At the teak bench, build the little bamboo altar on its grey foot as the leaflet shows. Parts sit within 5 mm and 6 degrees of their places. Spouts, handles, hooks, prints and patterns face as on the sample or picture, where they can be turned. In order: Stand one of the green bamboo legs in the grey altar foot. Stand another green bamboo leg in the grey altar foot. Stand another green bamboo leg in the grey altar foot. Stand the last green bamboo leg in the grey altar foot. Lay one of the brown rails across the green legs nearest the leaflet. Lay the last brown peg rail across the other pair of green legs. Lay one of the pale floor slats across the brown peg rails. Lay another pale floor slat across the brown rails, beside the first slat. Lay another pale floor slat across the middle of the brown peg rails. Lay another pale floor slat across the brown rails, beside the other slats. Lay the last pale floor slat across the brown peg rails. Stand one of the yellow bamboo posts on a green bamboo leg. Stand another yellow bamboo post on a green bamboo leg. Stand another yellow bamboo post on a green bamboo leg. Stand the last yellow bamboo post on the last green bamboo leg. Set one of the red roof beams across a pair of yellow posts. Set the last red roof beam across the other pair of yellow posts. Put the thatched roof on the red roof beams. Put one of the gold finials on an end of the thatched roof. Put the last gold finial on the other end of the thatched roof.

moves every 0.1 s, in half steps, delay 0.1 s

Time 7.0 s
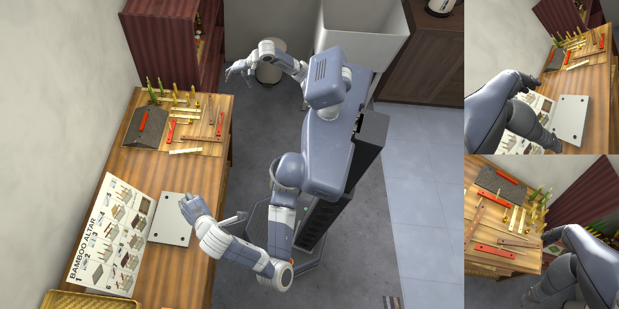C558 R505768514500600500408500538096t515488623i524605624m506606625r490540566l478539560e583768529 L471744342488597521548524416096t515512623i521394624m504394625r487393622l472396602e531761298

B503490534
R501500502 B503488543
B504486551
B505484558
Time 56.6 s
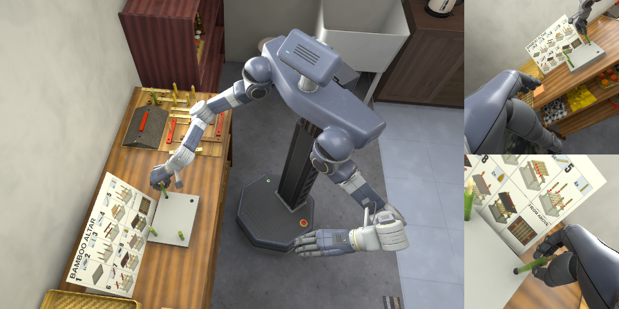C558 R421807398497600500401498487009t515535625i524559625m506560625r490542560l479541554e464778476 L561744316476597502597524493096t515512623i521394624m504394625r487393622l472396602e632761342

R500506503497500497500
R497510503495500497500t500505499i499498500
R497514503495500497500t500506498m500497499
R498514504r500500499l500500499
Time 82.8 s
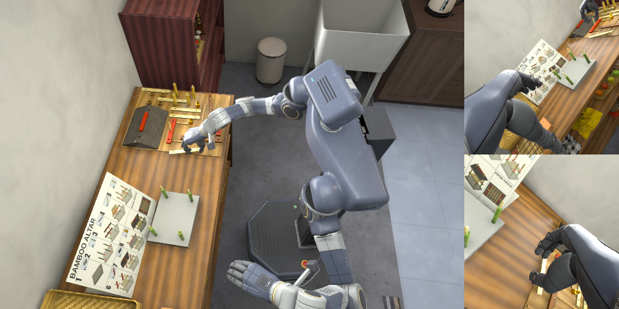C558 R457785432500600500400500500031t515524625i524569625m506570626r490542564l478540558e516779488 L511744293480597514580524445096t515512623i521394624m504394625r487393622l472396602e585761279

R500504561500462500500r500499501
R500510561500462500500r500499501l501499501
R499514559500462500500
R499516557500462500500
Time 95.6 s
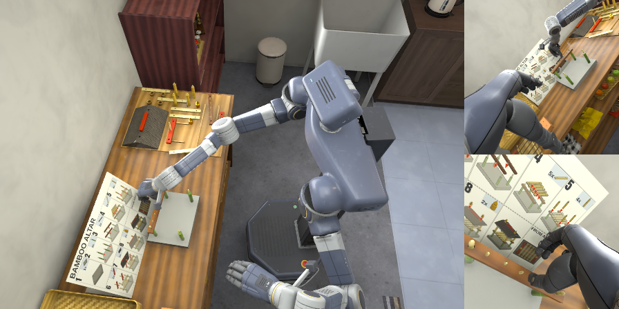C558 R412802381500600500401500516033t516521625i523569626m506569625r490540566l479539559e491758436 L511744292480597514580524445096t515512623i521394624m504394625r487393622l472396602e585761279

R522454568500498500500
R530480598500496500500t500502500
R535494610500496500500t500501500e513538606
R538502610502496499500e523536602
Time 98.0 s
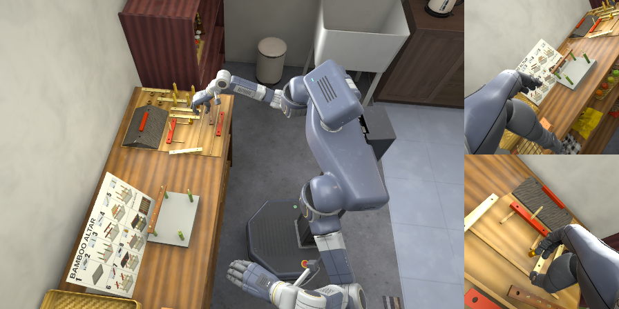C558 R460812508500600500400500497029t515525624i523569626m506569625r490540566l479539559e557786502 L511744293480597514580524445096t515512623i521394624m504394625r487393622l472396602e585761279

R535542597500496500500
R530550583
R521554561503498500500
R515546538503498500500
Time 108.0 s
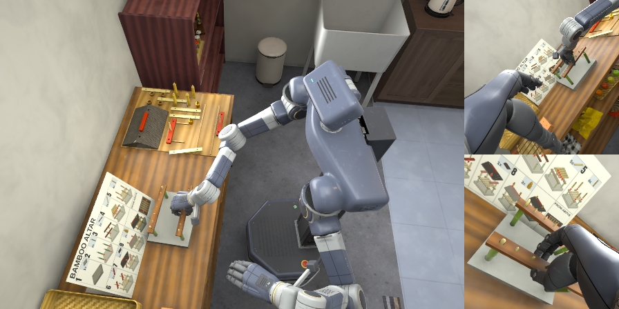C558 R446807368499600500401499516019t516529624i524563626m507563624r490543556l478542551e498771437 L511744292480597514580524445096t515512623i521394624m504394625r487393622l472396602e585761279

Rt500498500i500502500m500502500
Rt500497500i500503500m500503500
Rt500497500i500504500m500504500
Rt500497500
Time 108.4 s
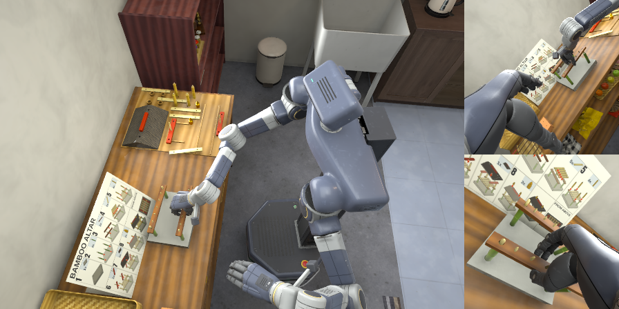C558 R446807368499600500401499516025t516526624i524566626m507566625r490543556l478542551e498771437 L511744292480597514580524445096t515512623i521394624m504394625r487393622l472396602e585761279

Ri500503500r500498503l500499503
Rr500499503
Rr500498506l501498506
R503498503r500500504l500499503
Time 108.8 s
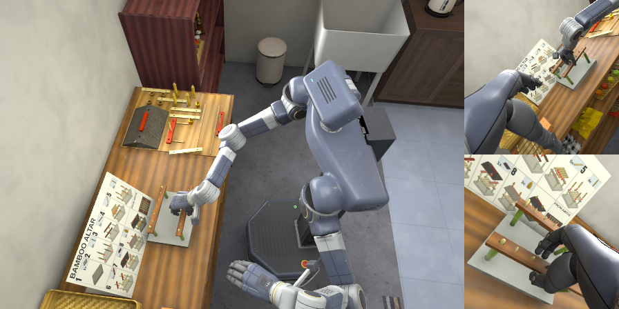C558 R446807368499600500401499516030t516524624i524569626m507568625r490542559l478541554e498771437 L511744292480597514580524445096t515512623i521394624m504394625r487393622l472396602e585761279

R504494510t499500500m500501501r500499503l500500503
R503490519r500500502l500500502
R502484530r500500502
R500480537500500497500r500500502
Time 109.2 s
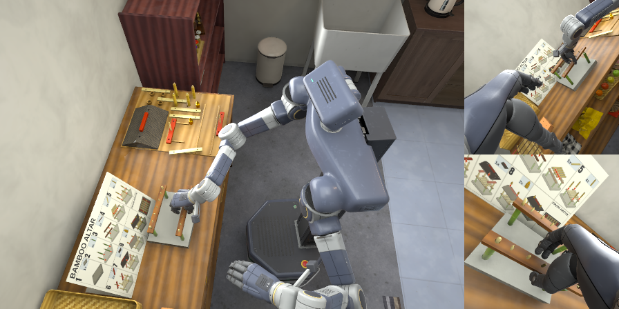C558 R446806370499600500401499516031t515524624i524569626m507569626r490541563l478540558e498772439 L511744292480597514580524445096t515512623i521394624m504394625r487393622l472396602e585761279

R493482535500498497500r500500502l500500501
R484488527e492492521
R480492517r500499501
R481496509r500499501
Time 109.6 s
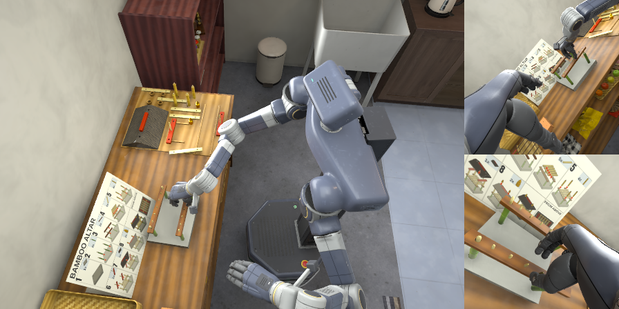C558 R444803377500600500401500516031t515524624i524569626m507570626r490541565l478540559e497772444 L511744293480597514580524445096t515512623i521394624m504394625r487393622l472396602e585761279

R490500504l501499501
R498504501
R503510500
R503516500
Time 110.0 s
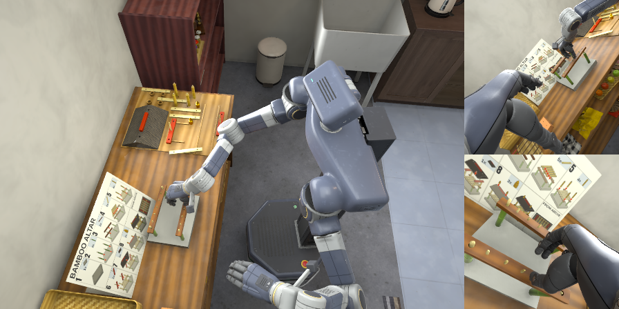C558 R442803377500600500401500516031t515524624i524569626m507570626r490540566l479539560e496771445 L511744292480597514580524445096t515512623i521394624m504394625r487393622l472396602e585761279

R501520502
R501526502
R503534503t501500500
R501538502
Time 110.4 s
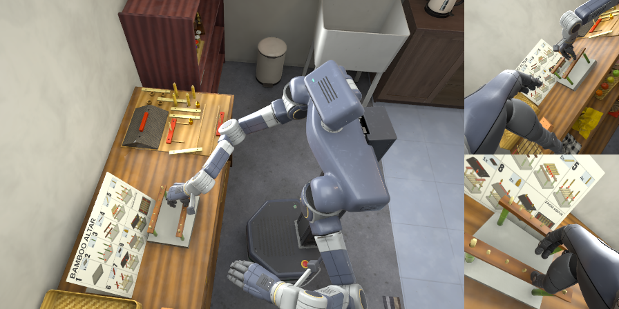C558 R442806376500600499401500515029t513525624i524569626m507570626r490540566l479539560e497772444 L512744292480597514580524445096t515512623i521394624m504394625r487393622l472396602e585761279

R500534503
R501528502t502499501
R503526503t503499501
hold
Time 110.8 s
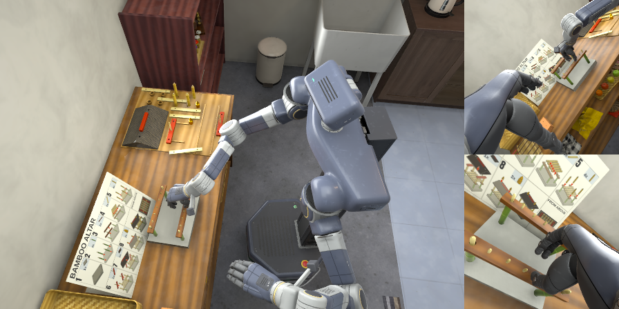C558 R442808376500600499401501515029t513525624i524569626m507570626r490540566l479539560e498773444 L511744293480597514580524445096t515512623i521394624m504394625r487393622l472396602e585761279

hold
Rt504498502
R503522503
R503510503
R503498503
R503492500t504497501
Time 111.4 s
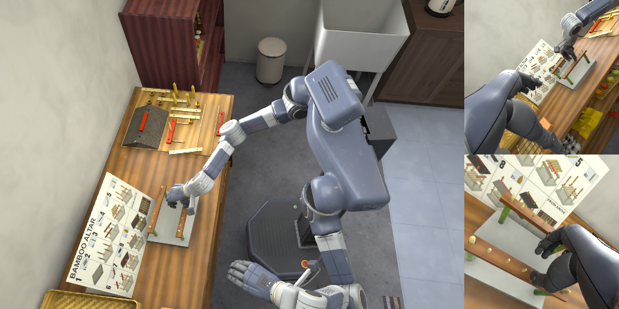C558 R442808376501600499401501515029t515525625i524569626m507570626r490540566l479539560e498773444 L511744293480597514580524445096t515512623i521394624m504394625r487393622l472396602e585761279

R504484502
R505472503t499500500
R503466503t497501499e490482498
R501470502e490482498
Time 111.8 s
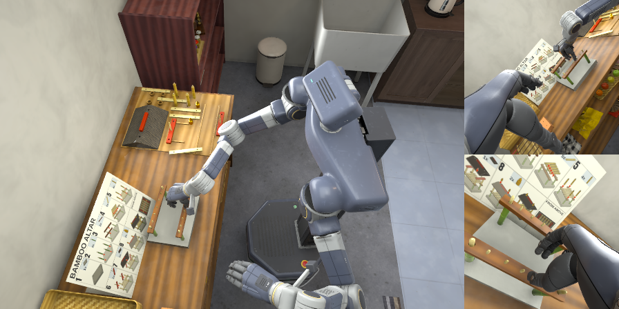C558 R442805376500600500401500516032t518523626i524569626m507570626r490540566l479539560e497772444 L511744292480597514580524445096t515512623i521394624m504394625r487393622l472396602e585761278

R500480503t498501499
R501490502
hold
hold
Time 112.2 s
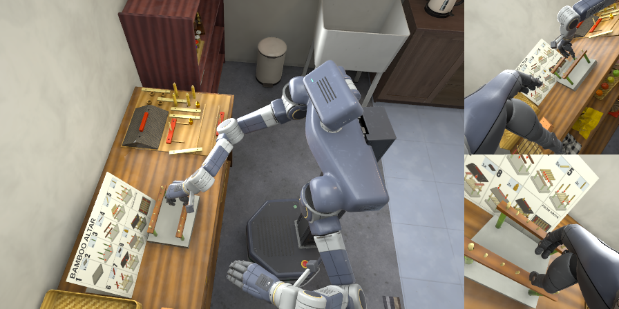C558 R442800376500600500401500516030t515524624i524569626m507570626r490540566l479539560e496769444 L511744292480597514580524445096t515512623i521394624m504394625r487393622l472396602e585761279

R503498503
hold
B499497505
B497491515
B494483527
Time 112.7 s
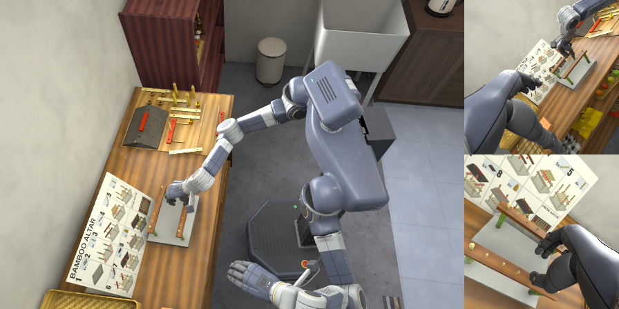C558 R442800376500600500401500515030t515524624i524569626m507570626r490540566l479539560e496769444 L511744292480597514580524445096t515512623i521394624m504394625r487393622l472396602e586761279

B492477537
B491471545
B489466554
B488461562
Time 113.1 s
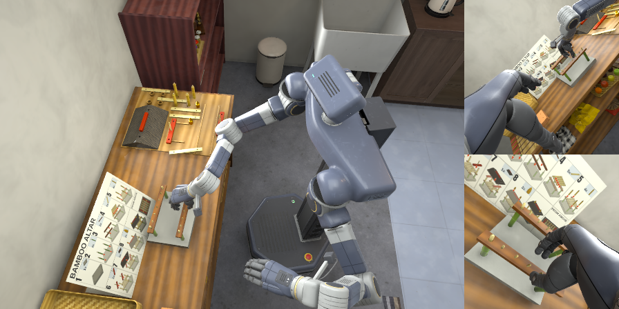C558 R448800371500600500400500505030t515524624i524569626m507570626r490540566l479539560e494770444 L526744295479597512585524454096t515512623i521394624m504394625r487393622l472396602e601761289

B487457568
B487454573
B486451577
B485450579
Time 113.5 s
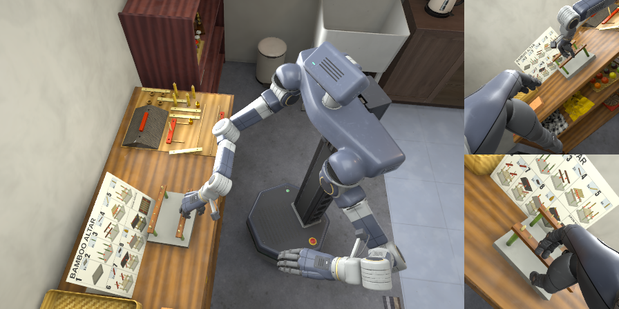C558 R460800363500600500401500484030t515524624i524569626m507570626r490540566l479539560e490770444 L552744304477597507593524472096t515512623i521394624m504394625r487393622l472396602e626761314

B485450579
B486451578
B486452576
B487454572
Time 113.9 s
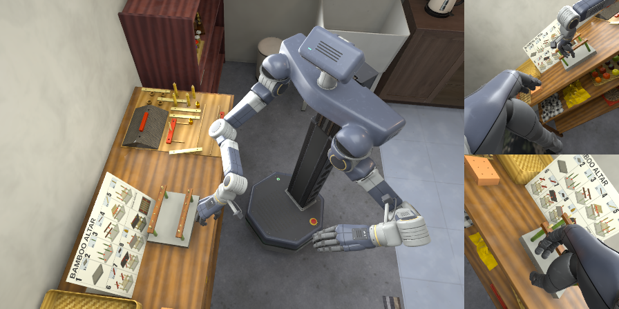C558 R477800357500600500408500461030t515524624i524569626m507570626r490540566l479539560e487769443 L579744322476597501597524495096t515512623i521394624m504394625r487393622l472396602e649761349

B488458567
B489462560
B489467552
B491473544
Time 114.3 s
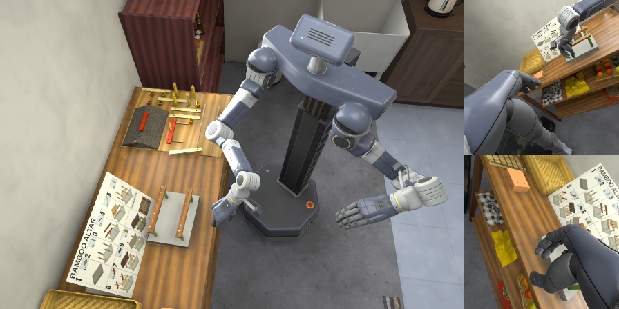C558 R491800355500600500418500443030t515524624i524569626m507570626r490540566l479539560e483769441 L598744342476597496596524515096t515512623i521394624m504394625r487393622l472396602e662761382

B493479534
B495485524
B497492513
hold
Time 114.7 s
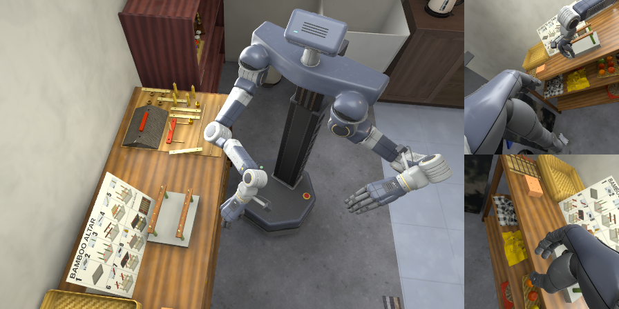C558 R499800355500600500424500435030t515524624i524569626m507570626r490540566l479539560e482769440 L607744354477597494594524525096t515512623i521394624m504394625r487393622l472396602e666761401

hold
R501488502 B500500500
R497474508500502500500i500498500m499499500
R483464536500508500500t500505499i500496499m499497499r500500499l500500499
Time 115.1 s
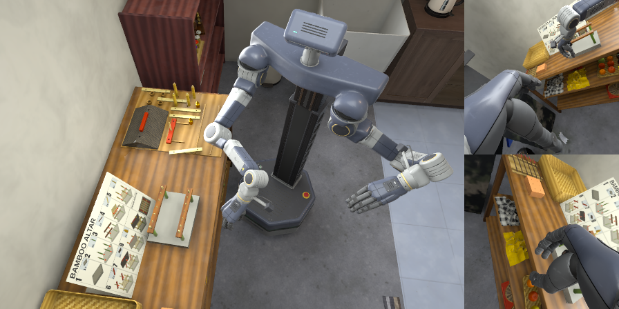C558 R499800354500600500425500434030t515524624i524569626m507570626r490540566l479539560e482769439 L608745354477597494594524526096t515512623i521394624m504394625r487393622l472396602e666761402

R469462562498516501500t500502500i500498500m500498500r499500500l500501500
R456472584497522500500t500504499i500498499m500497499r500500499l500500499
R451484596496526501500t500499500i500501500m501500500r500500501l500500501e464526550
R448492601495530504500e467530556
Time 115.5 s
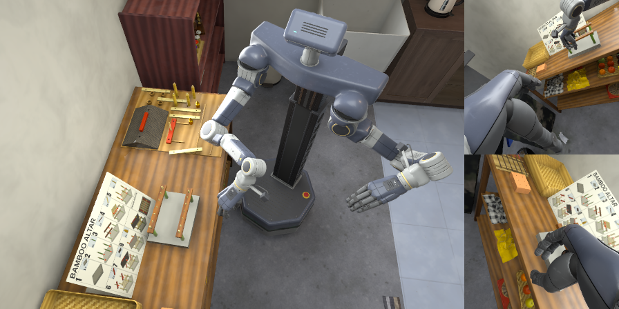C558 R494792366500600499418499442025t515527624i524567625m506567625r490540566l479539559e477771444 L608744354477597494594524526096t515512623i521394624m504394625r487393622l472396602e666761403

R451494602495530504500m500501500e468528557
R457494591493528504500e441486551
R461496580492526507500e409426542
R459500581494528508500e404392539
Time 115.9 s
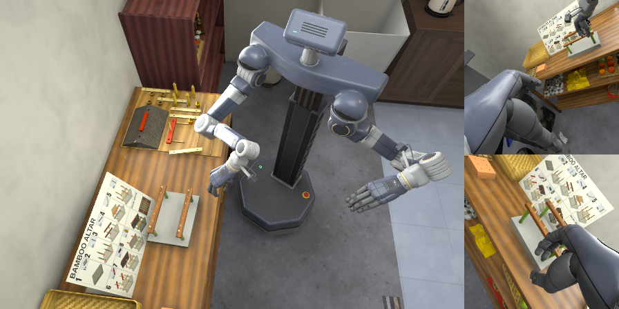C558 R485791386496600494408494461026t515526624i524567625m507567625r490540567l479539560e468774457 L608744354477597494594524526096t515512623i521394624m504394625r487393622l472396602e666761403

R454502591494532508500e418384543
R451502599491534511500e435388547
R452502600491536511500e452392542
R454502599492536512500e467400535
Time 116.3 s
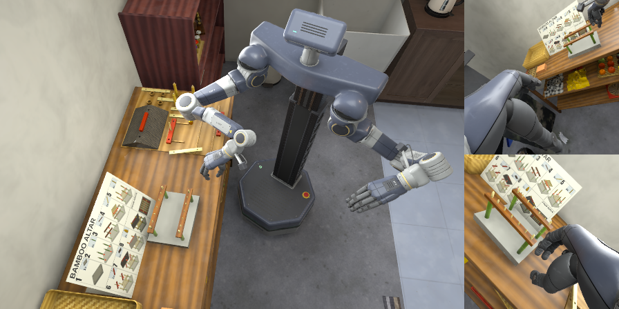C558 R475791405487598489403485483026t515526624i524567625m506567625r490540567l479539560e451751467 L608744354477597494594524526096t515512623i521394624m504394625r487393622l472396602e666761402

R455502595492536512500e478410530
R454504593493536514500e487418525 Le500498500
R453504592495536512500e494430524
R453504592496536511500e498442525
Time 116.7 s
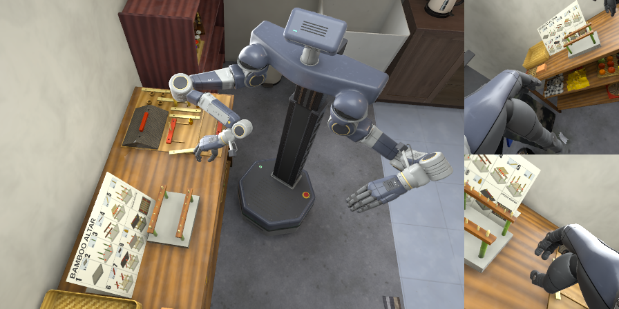C558 R466791425474596487404475510026t515526624i524567625m506567625r490540567l479539560e446732474 L608744354477597494594524526096t515512623i521394624m504394625r487393622l472396602e666761403

R454504593498538510500e498444528
R454504593499538508500e499450533
R451504593500538506500e497468551
R451506593500538503500e492484570
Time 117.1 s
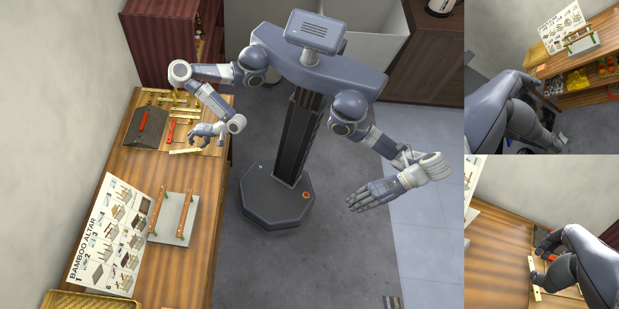C558 R456792446464593494412469536026t515526624i524567625m506567625r490540567l479539560e446720481 L608744354477597494594524526096t515512623i521394624m504394625r487393622l472396602e666761403

R451506593502538499500e494490587
R451506593500538494500e502496602
R451506593499538493500e508492613
R450506592499536490500
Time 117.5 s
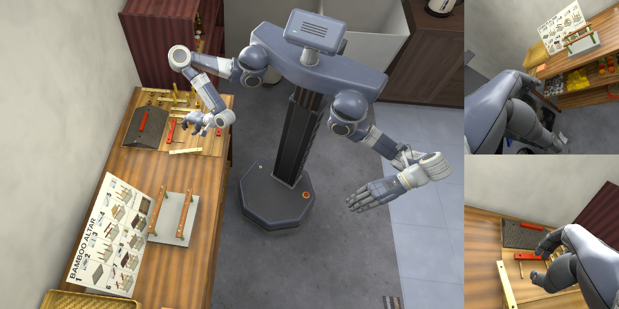C558 R446794466465594504425469559026t515526624i524567625m506567625r490540567l479539560e445717500 L608744354477597494594524526096t515512623i521394624m504394625r487393622l472396602e666761403

R450506589498536489500e530490610
R453508589497534487500e537490603
R453508589494534487500
R451508590494534487500e547496587
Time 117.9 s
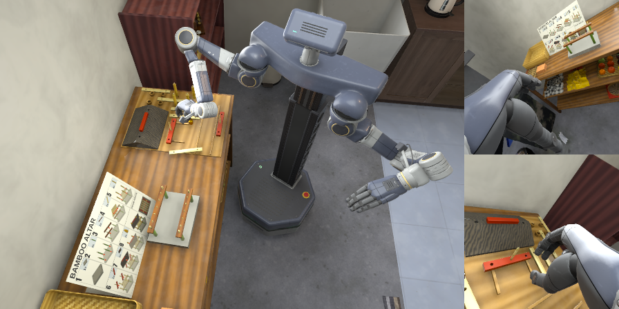C558 R437796486475596510442477578026t515526624i524567625m506567625r490540567l479539560e452714524 L608744354477597494594524526096t515512623i521394624m504394625r487393622l472396602e666761402

R450510592492534485500
R450512592491534487500e546492561
R450512594491534487500e540486545
R450514597491532489500e536498541
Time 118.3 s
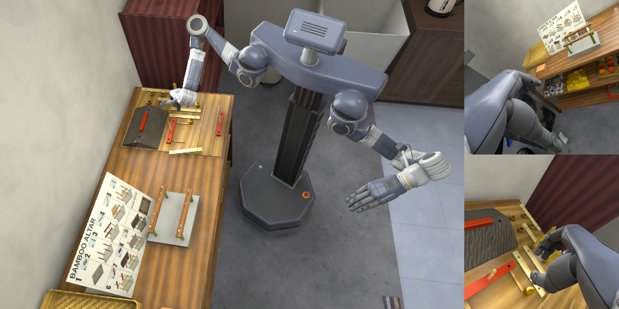C558 R427798506488599509462487592026t515526624i524567625m506567625r490540567l479539560e463713541 L608744355477597494594524526096t515512623i521394624m504394625r487393622l472396602e666761402

R448516599492532491500e527510534
R451520599493532492500e518516524
R450522597493532495500e510524518
R451526596495530497500e503532513
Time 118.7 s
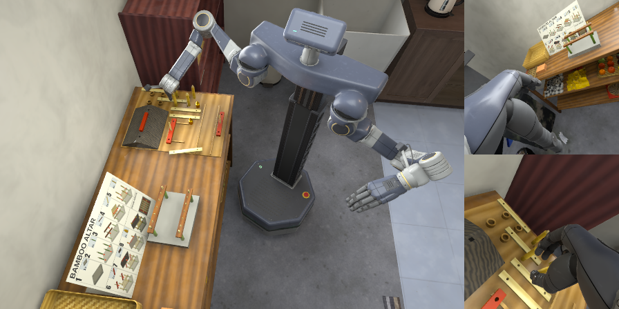C558 R417802528497600504485496599026t515526624i524567625m506567625r490540567l479539560e469714548 L608744355477597494594524526096t515512623i521394624m504394625r487393622l472396602e666761402

R453534595496528498500e495542507
R458550582497524500500e487546498
R472572556500518500500e482562492
R484584530500512500500e484572490
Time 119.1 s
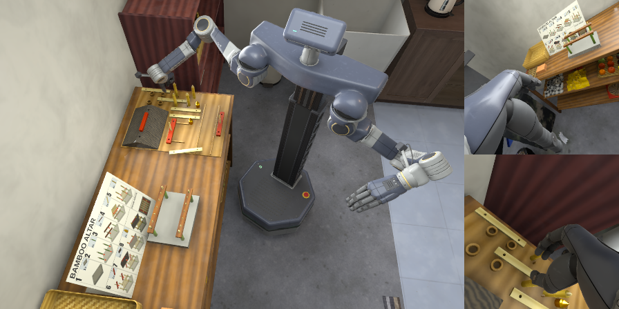C558 R407810548500600500506500600026t515526624i524567625m506567625r490540567l479539560e469723549 L608744355477597494594524526096t515512623i521394624m504394625r487393622l472396602e666761402

R494580511
R500562503501502502500
R503538500
R502518499
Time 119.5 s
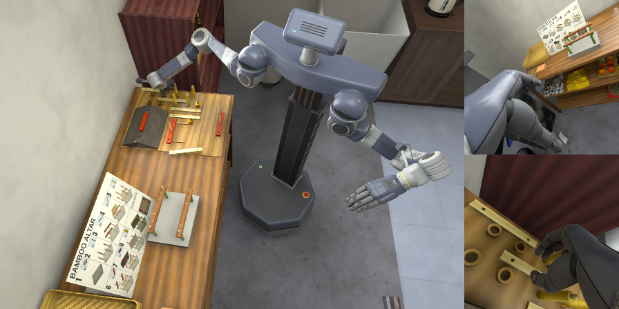C558 R405827552501600500512500599026t515526624i524567625m506567625r490540567l479539560e466736547 L607744355477597494594524526096t515512623i521394624m504394625r487393622l472396602e666761402

hold
hold
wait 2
R503498500
R504498499
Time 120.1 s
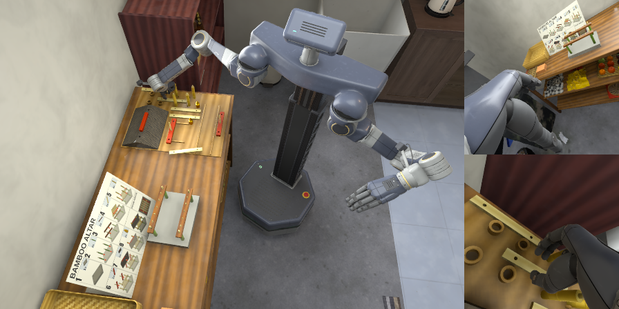C558 R405829552500600500512500599026t515526624i524567625m506567625r490540567l479539560e465738546 L608744355477597494594524526096t515512623i521394624m504394625r487393622l472396602e666761402

hold
hold
hold
R500500500e507516505
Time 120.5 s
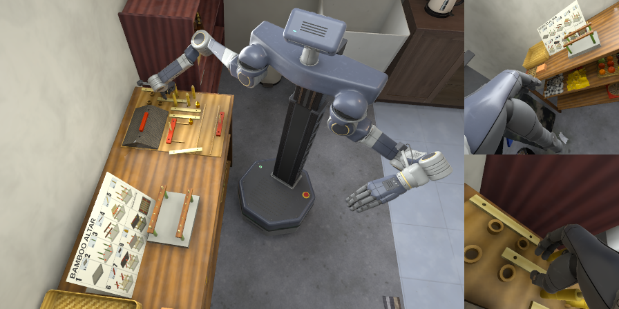C558 R405829552500600500512500599026t515526624i524567625m506567625r490540567l479539560e465738547 L608744355477597494594524526096t515512623i521394624m504394625r487393622l472396602e666761402

Re519540513
Re526556514
Re528562510
Re525560505
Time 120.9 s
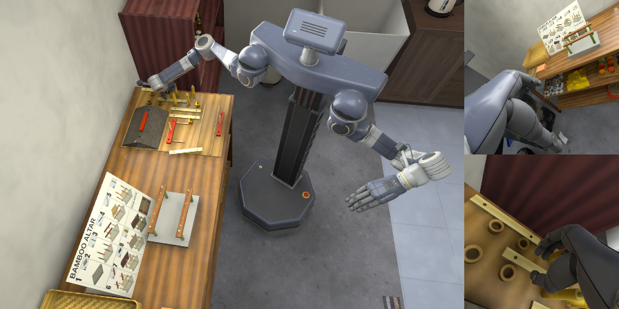C558 R405829552500600500512500599026t515526624i524567625m506567625r490540567l479539560e469745548 L608744355477597494594524526096t515512623i521394624m504394625r487393622l472396602e666761402

Re523560499
Re522560494
Re522560489
Re521558484
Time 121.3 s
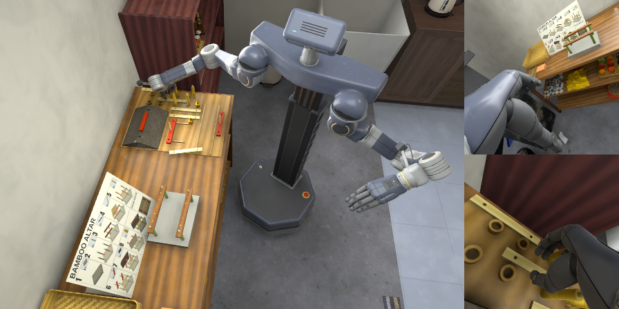C558 R405829552500600500512500599026t515526624i524567625m506567625r490540567l479539560e474758548 L608744355477597494594524526096t515512623i521394624m504394625r487393622l472396602e666761402

Re518556479
Re516554476
Re511544477
hold
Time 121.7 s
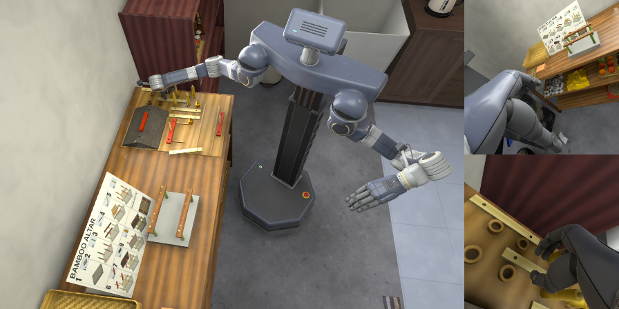C558 R405829552500600500512500599026t515526624i524567625m506567625r490540567l479539560e478770544 L608744355477597494594524526096t515512623i521394624m504394625r487393622l472396602e666761402

hold
hold
R501504502
R501510502
R503520503
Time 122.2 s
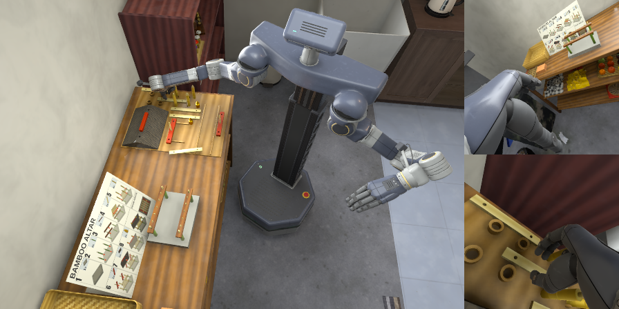C558 R405829552500600500512500599026t515526624i524567625m506567625r490540567l479539560e478773542 L608744355477597494594524526096t515512623i521394624m504394625r487393622l472396602e666761402

R503528503
R501528502
R501524502
R501518502
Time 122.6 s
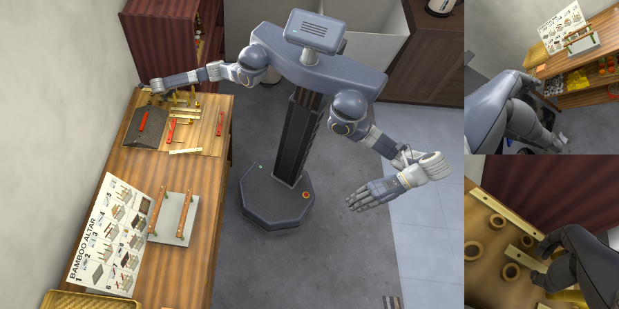C558 R406835552500600500512500599026t515526624i524567625m506567625r490540567l479539560e479775541 L608744355477597494594524526096t515512623i521394624m504394625r487393622l472396602e666761402

R503510500t500503500i500497500m500496500
R503504500t500504500i500496500
R501502502i500496500m500496500
Rt500503500i500495500m500495500
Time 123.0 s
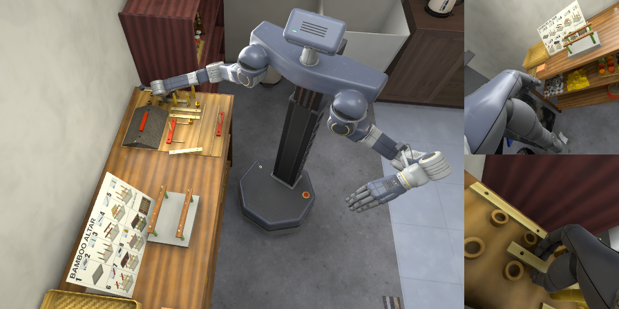C558 R406837552500600500512500599022t515528624i524565625m506565625r490540567l479539560e479776540 L608744355477597494594524526096t515512623i521394624m504394625r487393622l472396602e666761402

Rt500503500i500495500
Rt500501500i500495500m500498500
Ri500499500r500500499
Rt501508498i499497499m500496499r500500498l500500499
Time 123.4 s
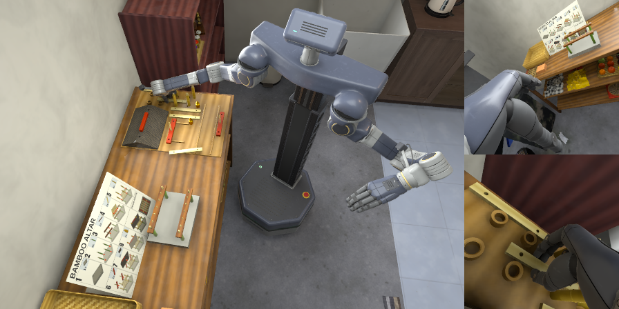C558 R406837552500600500512500599018t515529624i524561626m506561625r490540567l479539560e479776540 L608744355477597494594524526096t515512623i521394624m504394625r487393622l472396602e666761402

R500502500t502515496i499494498m499493497r500500497l501500497
R500500500t502519494i498492497m499491496r500500497
R500490500r500500497l501501497
R500474500t501518494i499490496m500491496r500500497l501500497
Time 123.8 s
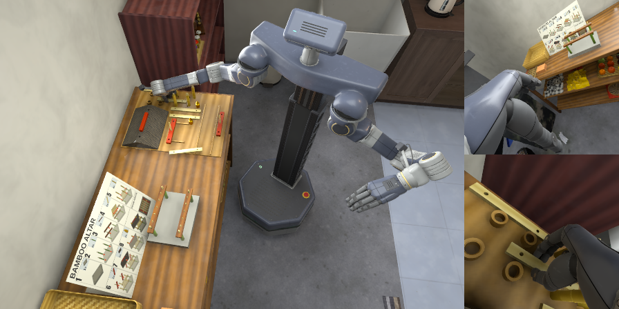C558 R406837552500600500512500599015t515530624i524561626m506561625r490540564l479539558e479776540 L608744355477597494594524526096t515512623i521394624m504394625r487393622l472396602e666761402

R501442502i499490497r500500497
R501414502r500500497l500500498
R503396500500492500500i498491497r500500497l500500498e501466528
R503392495500482500500e506460534
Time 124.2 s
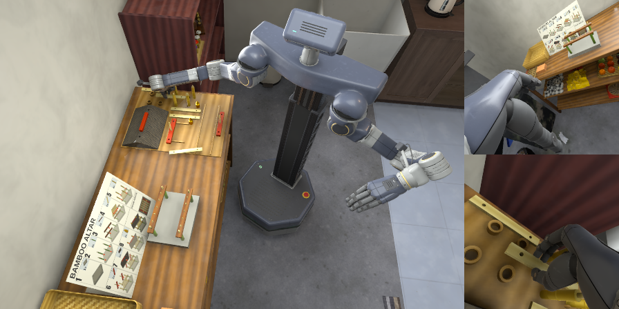C558 R405826552500600500512500599015t515531624i524560625m507561625r490540560l479539555e479773542 L607744355477597494594524526096t515512623i521394624m504394625r487393622l472396602e666761402

R507390486500472500500r500501498l500501498e508462533
R507392475498468501500e508464530
R508398461500466503500e505466524
R510404451500464503500r499501499l500501499e500466518
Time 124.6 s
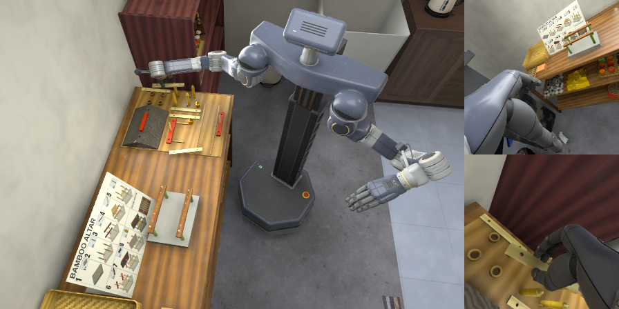C558 R406802549499600500493500600015t515531624i523560625m507561625r491540558l479540552e480765549 L608744355477597494594524526096t515512623i521394624m504394625r487393622l472396602e666761402

R514414440498462504500e498470513
R514424432498462504500e494476508
R515436426497462505500r500501499l500501499e490482501
R517446422495462504500e486484496
